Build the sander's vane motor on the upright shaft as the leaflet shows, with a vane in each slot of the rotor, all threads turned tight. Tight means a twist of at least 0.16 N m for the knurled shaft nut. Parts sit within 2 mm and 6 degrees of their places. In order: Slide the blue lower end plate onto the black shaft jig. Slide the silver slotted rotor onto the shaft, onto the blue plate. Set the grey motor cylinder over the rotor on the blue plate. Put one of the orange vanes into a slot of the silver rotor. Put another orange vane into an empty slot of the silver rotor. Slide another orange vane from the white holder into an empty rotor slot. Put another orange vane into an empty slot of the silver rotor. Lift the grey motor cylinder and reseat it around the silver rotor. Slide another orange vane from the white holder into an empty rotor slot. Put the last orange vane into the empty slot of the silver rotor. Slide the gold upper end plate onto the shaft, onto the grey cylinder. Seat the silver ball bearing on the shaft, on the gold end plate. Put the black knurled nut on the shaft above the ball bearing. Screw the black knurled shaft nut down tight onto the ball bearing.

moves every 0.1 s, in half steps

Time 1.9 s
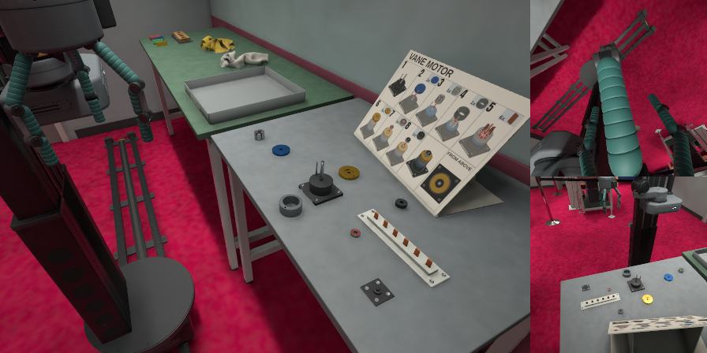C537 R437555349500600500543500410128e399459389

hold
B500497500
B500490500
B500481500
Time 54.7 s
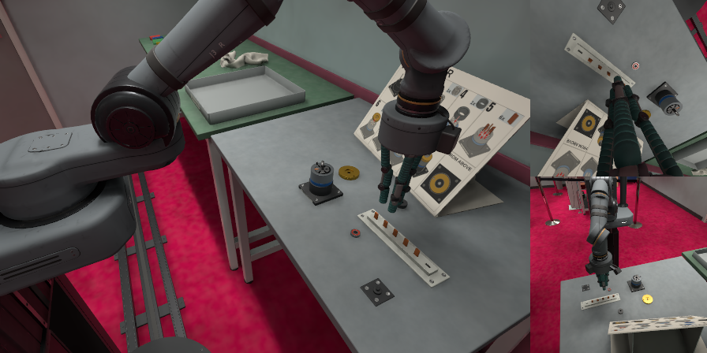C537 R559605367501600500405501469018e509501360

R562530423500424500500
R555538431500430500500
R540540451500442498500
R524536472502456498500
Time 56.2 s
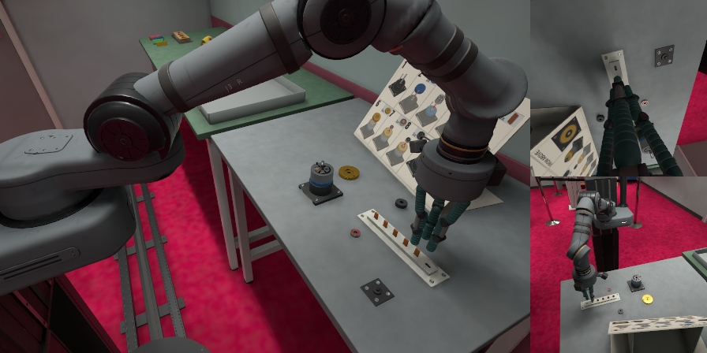C537 R572617350500600500443501418018e520516348

R500538500
R502530502
R502516500
R500506500
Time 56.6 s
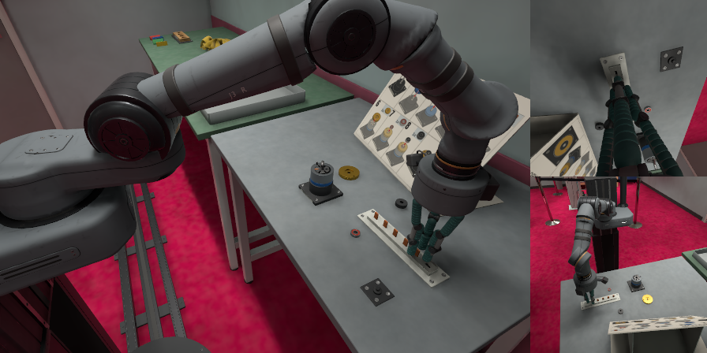C537 R572624351500600500443500418018e521520348

hold
hold
R500498500500500500482
hold
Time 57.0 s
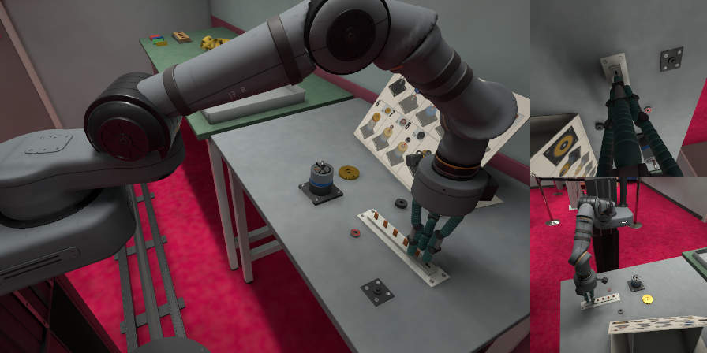C537 R572624351500600501442501418018e521519348

hold
hold
hold
hold
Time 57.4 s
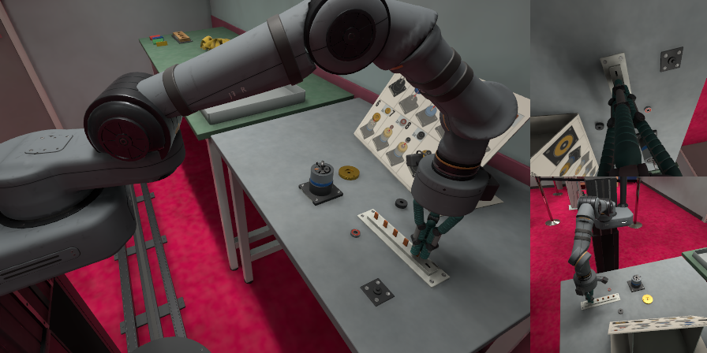C537 R572624350500600501442501418004e521519348

R500498500
R500484500
R496466502
R487444515500508500500
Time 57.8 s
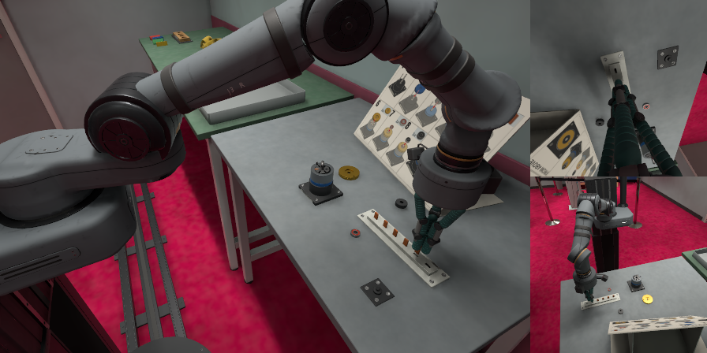C537 R572619351501600501442501419004e520517348

R474430532500518500500
R456430556500528502500
R440438573500534502500
R432450582500540502500
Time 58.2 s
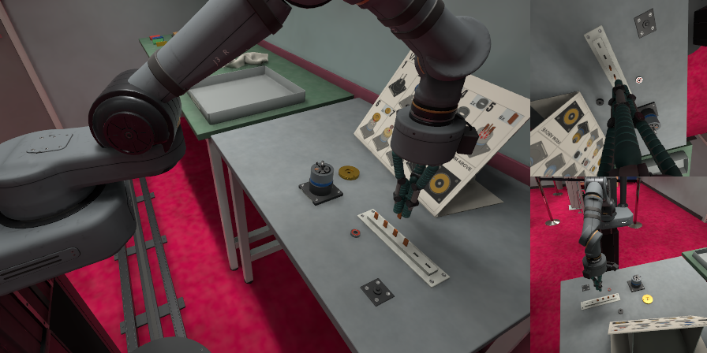C537 R562604364502600501426502433004e511503355

R429460586500546502500
R427468588502550502500
R427474590502550502500
R427478590502550502500
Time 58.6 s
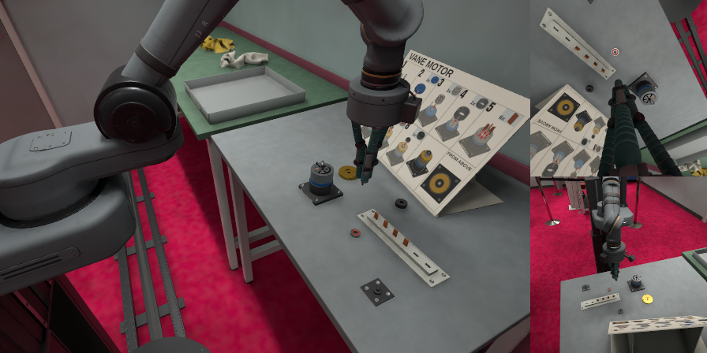C537 R546598383503600502407503465004e498492367

R427482590502548502500e448472548
R429488588502546502500
R434496582502542502500
R449514564502538502500
